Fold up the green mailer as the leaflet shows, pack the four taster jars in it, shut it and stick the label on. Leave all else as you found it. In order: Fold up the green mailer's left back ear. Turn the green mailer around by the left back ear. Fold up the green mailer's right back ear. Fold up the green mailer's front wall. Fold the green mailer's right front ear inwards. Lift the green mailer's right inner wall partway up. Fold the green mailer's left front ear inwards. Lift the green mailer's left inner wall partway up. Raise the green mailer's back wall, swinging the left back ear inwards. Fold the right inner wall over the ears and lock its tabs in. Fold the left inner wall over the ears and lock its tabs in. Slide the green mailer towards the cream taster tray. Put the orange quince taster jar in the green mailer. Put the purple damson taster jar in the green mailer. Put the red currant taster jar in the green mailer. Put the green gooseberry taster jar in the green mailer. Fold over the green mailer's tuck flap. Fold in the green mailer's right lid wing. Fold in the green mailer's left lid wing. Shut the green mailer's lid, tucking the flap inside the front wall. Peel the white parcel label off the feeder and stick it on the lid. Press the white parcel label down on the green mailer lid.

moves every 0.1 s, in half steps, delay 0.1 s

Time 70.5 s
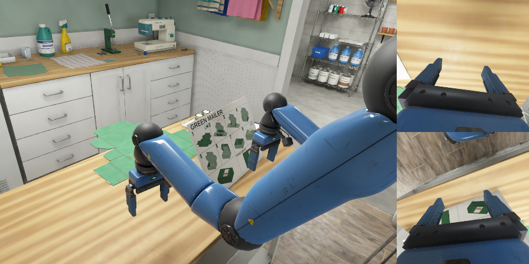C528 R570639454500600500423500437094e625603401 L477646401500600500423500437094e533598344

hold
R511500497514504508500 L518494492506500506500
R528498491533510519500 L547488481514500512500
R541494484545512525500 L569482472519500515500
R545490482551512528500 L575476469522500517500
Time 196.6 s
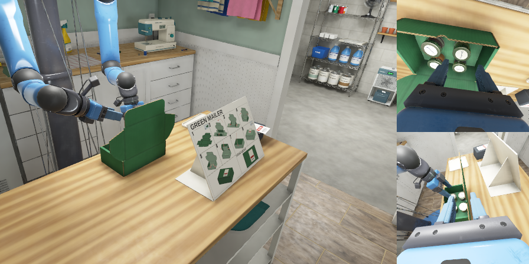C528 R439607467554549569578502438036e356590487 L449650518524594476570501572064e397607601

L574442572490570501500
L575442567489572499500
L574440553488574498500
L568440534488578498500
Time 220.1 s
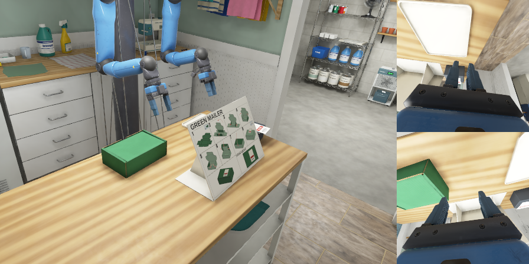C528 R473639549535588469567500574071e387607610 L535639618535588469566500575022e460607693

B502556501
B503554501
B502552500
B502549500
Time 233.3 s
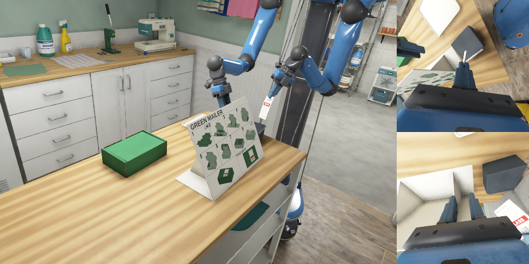C528 R546633549533590471562503579030e574593630 L596617564460591496590540514000e679607594

L486528522495452550500
L488532516488458553500
L490534513482464552500
L490530510480470548500
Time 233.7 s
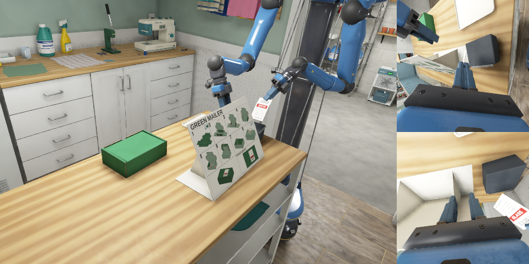C528 R546633549533590471562503579030e574593630 L593623569435571472560570538000e703605602

L491528511480478544500
L493526512483480539500
L494516510489486528500
L498506503495494513500
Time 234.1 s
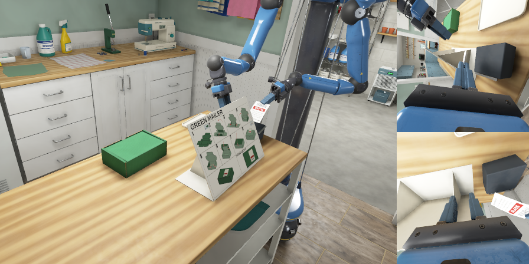C528 R546633549533590471562503579030e574593630 L591629571424544452529589535000e716601595

hold
hold
L500498500
B500497500
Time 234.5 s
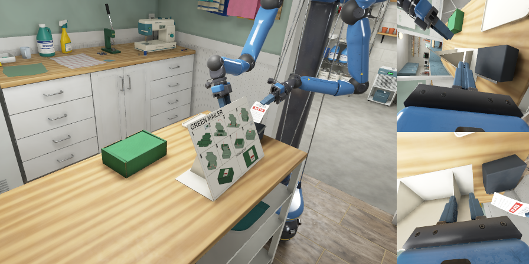C528 R546633549533590471562503579030e574593630 L591629571423541450526590534000e716601593

B500492500
B499484500
B499477500
B499470500
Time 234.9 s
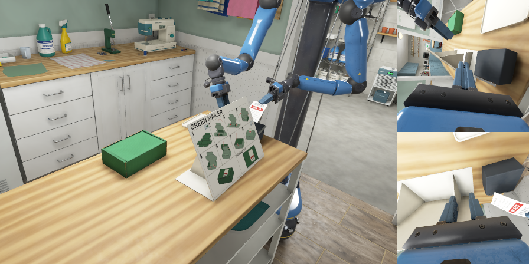C528 R543633551532590471562503579030e571593632 L589629574423541450526590534000e713601595

B499463500
B499457500
B499453500
B498450501
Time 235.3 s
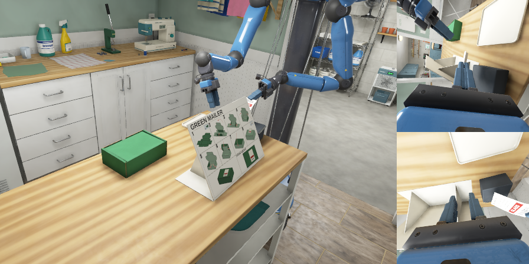C528 R530633564532590471562503579030e560593643 L576629586424541450526590534000e702601607

B498446501
B498444500
B498443500
B498443500
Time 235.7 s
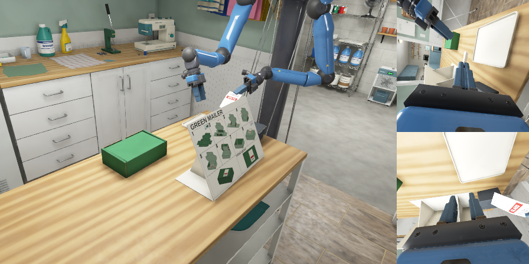C528 R513633581532590471561503579030e543593659 L558629603424541450526590534000e685601623

B499444500
B499446500
B498449501
B498453501
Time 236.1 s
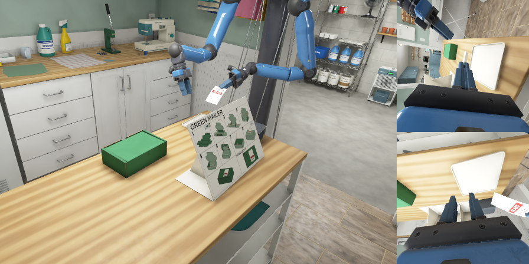C528 R495633598533590471561503579030e525593677 L540629621424541450526590534000e667601640

B499458500
R503498499 B499463500
B499469500
B499476500
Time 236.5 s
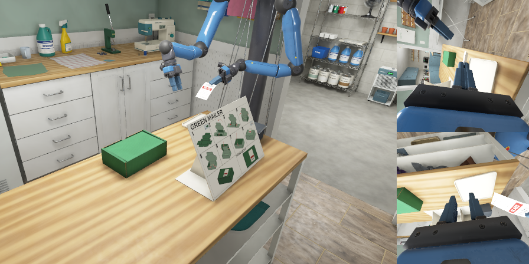C528 R482633611533590471561503579030e511593690 L527629633424541450526590534000e653601654

B500484500
B500491500
B500497501
B500497505
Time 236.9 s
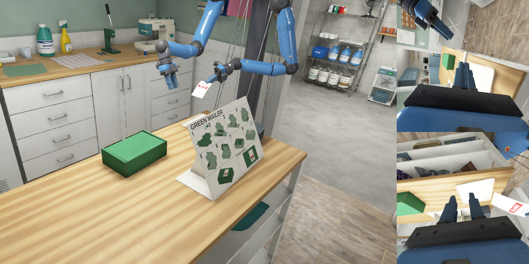C528 R477633615533590471561503579030e505593695 L522629638424541450526590534000e647601659

B500493512
B500488520
B500484526
B500480532
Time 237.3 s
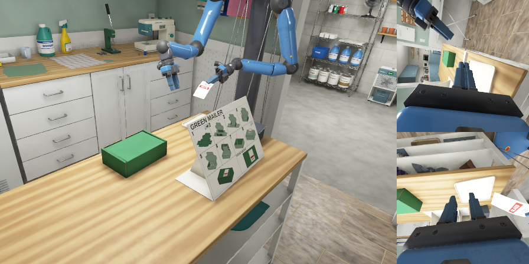C528 R480633612534590473558503582030e504593694 L524629636426541446524590536000e647601663

B501476538
B501473544
B501470550
B502467555
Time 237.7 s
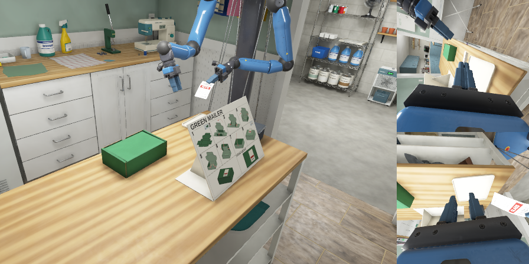C528 R484633606537590477547503588030e498593691 L525629636433541438520590538000e644601677

B502464560
B502461564
B503458568
B503456572
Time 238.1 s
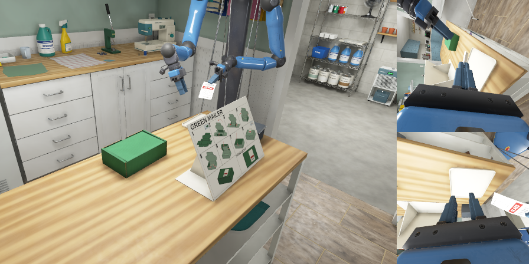C528 R494633599541590484529503596030e491593685 L528629636446541426512590541000e637601698

B503455576
B504454578
B504452580
B504451581
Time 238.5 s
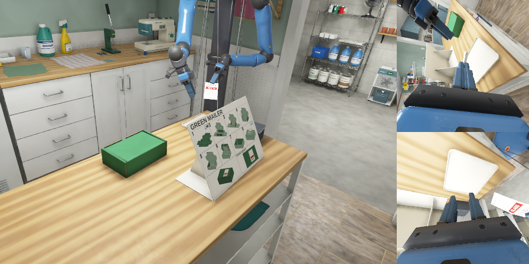C528 R506633592543590494506503600030e484593675 L531629636465541415502590543000e623601721

B504451582
B504451582
B503451582
B503451581
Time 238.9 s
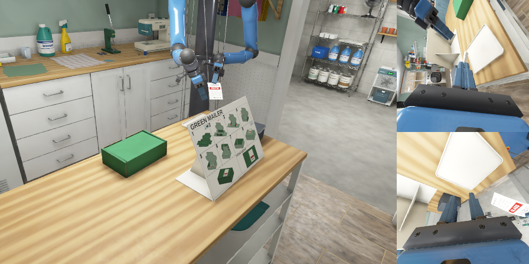C528 R521633588543590505481503598030e479593663 L534629637488541409491590542000e602601743

B504451580
B504453578
B503454576
B503456573
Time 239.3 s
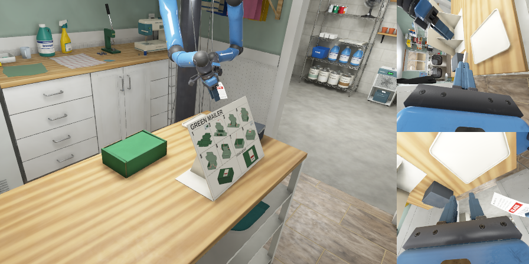C528 R537633588541590516457503590030e477593650 L537629638510541409481590538000e576601758

B503458569
B502461565
B502464562
B502467557
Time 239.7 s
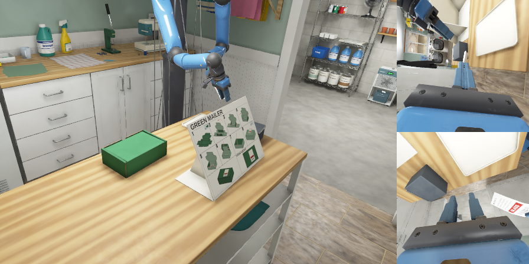C528 R549633590537590524439503579030e478593639 L539629640529541414474590534000e552601765

B502469551
B501472545
L500500500 B500476539
B500480534
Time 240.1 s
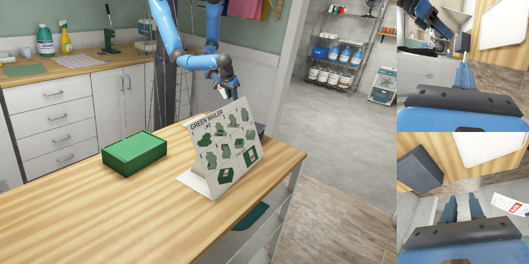C528 R558633594532590530428503569030e480593630 L540629641542541419469590529000e533601767

B500484528
B500488521
B500491514
B500495507
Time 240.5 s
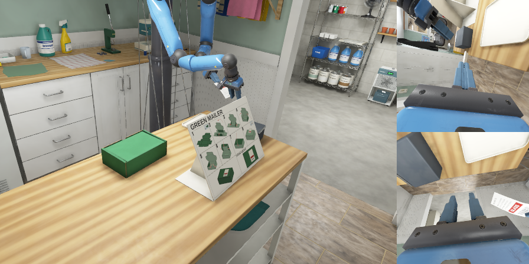C528 R562633597530590532423503563030e482593626 L541629642548541423467590527000e522601767

B500498502
B500496499
B499491500
B498486500
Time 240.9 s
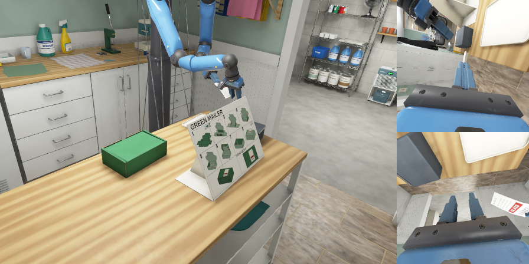C528 R562633596530590532422503563030e482593625 L540629642549541423466590526000e520601767

B498482500
B498477500
B497473500
B496470500
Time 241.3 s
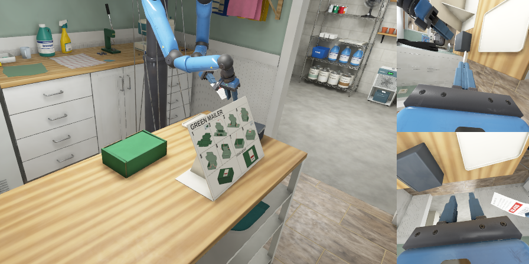C528 R555633591530590532422503563030e476593620 L534629636549541423466590526000e515601762

B496466500
B496462500
B495459500
B494456500
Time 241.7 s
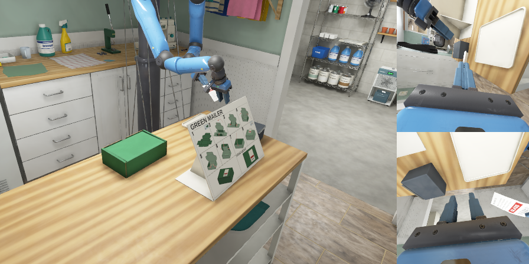C528 R544633580530590532422503563030e465593610 L522629626549541423466590526000e503601752

B494453500
B494450500
B494448500
B494446500
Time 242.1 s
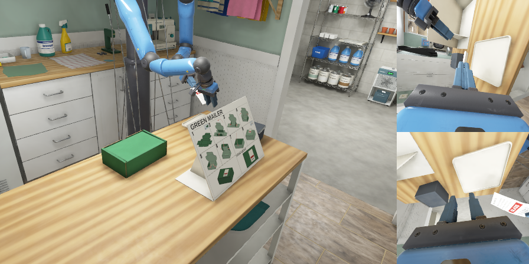C528 R527633566530590532422503563030e449593597 L505629612549541423466590526000e487601738

B494444500
B494443501
B493443501
B493442500
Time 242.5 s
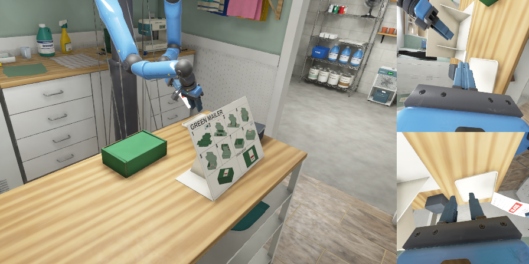C528 R508633550530590532422503562030e430593581 L486629595549541423466590526000e468601722

B493442499
B493442500
B493443500
B493444500
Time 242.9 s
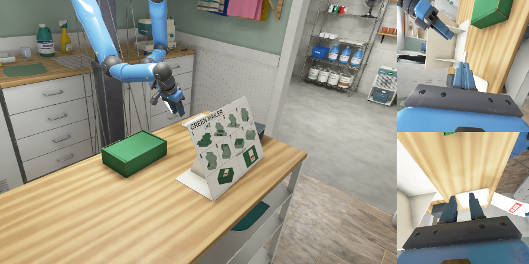C528 R488633533530590532422503562030e410593564 L466629579549541423466590526000e448601705

B494445500
B494446501
B494448500
B494450500
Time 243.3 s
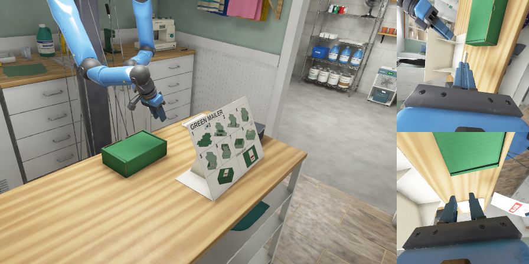C528 R469633517530590532422503562030e391593548 L447629563549541423466590526000e429601689

B495453500
B495457500
B495460500
B495463500
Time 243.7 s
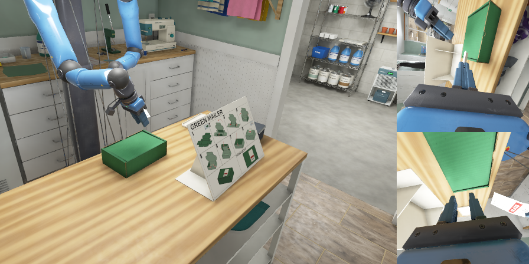C528 R453633504530590532422503562030e375593534 L431629549549541423466590526000e413601675

B496466500
B497470500
B497474500
B497479500
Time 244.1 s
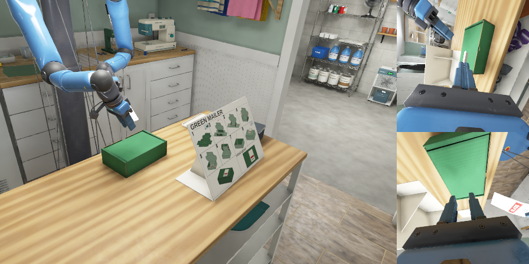C528 R442633494530590532422503562030e363593524 L420629540549541423466590526000e401601665

B498483500
B499487500
B499492500
hold
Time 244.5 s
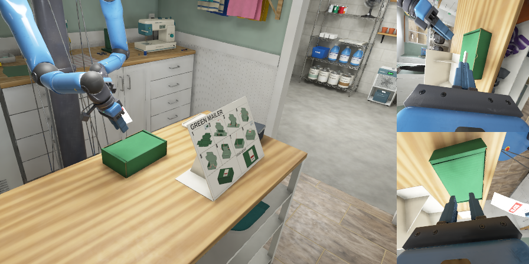C528 R437633490530590532422503562030e357593519 L415629535549541423466590526000e395601660

hold
hold
hold
hold
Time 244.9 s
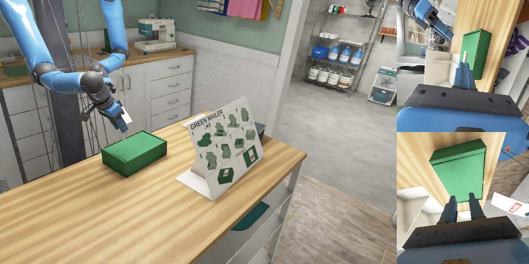C528 R437633490530590532422503562030e356593518 L415629535549541423466590526000e394601660

hold
R498508495 L517508470
R500514491 L537518443
R501518489500498500500 L544520433500498500500
